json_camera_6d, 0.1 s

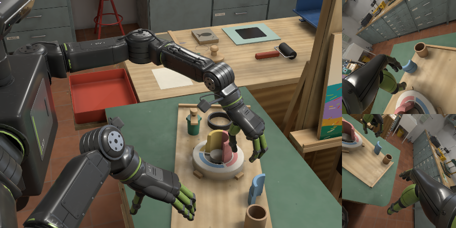R -21 202 870, 0 81 58, 100 -4 6, 96, tips 15 -12 123, 21 106 124, 4 106 125, -13 107 122, -28 104 102. L 201 105 1116, 0 81 59, -81 -34 48, 40, tips 16 -19 124, 24 -74 126, 7 -74 125, -10 -41 65, -22 -40 58. Base. Camera 884, 0 -81 -58
{"right": {"position": [-0.021, 0.202, 0.870], "rotation": [-0.072, -0.583, 0.810, 0.997, -0.043, 0.057], "gripper": 0.096, "thumb": [0.015, -0.012, 0.123], "index": [0.021, 0.106, 0.124], "middle": [0.004, 0.106, 0.125], "ring": [-0.013, 0.107, 0.122], "little": [-0.028, 0.104, 0.102]}, "left": {"position": [0.201, 0.105, 1.116], "rotation": [-0.587, 0.477, -0.654, -0.810, -0.342, 0.476], "gripper": 0.040, "thumb": [0.016, -0.019, 0.124], "index": [0.024, -0.074, 0.126], "middle": [0.007, -0.074, 0.125], "ring": [-0.010, -0.041, 0.065], "little": [-0.022, -0.040, 0.058]}, "base": [0.000, 0.000, 0.000]}

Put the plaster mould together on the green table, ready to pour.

{"right": {"position": [-0.021, 0.202, 0.870], "rotation": [-0.072, -0.582, 0.810, 0.997, -0.044, 0.057], "gripper": 0.096, "thumb": [0.015, -0.012, 0.123], "index": [0.021, 0.106, 0.124], "middle": [0.004, 0.106, 0.125], "ring": [-0.013, 0.107, 0.122], "little": [-0.028, 0.104, 0.102]}, "left": {"position": [0.223, 0.134, 1.097], "rotation": [-0.578, 0.481, -0.659, -0.816, -0.328, 0.476], "gripper": 0.040, "thumb": [0.015, -0.019, 0.124], "index": [0.024, -0.075, 0.126], "middle": [0.007, -0.074, 0.125], "ring": [-0.010, -0.040, 0.066], "little": [-0.022, -0.040, 0.059]}, "base": [0.000, 0.000, 0.000]}
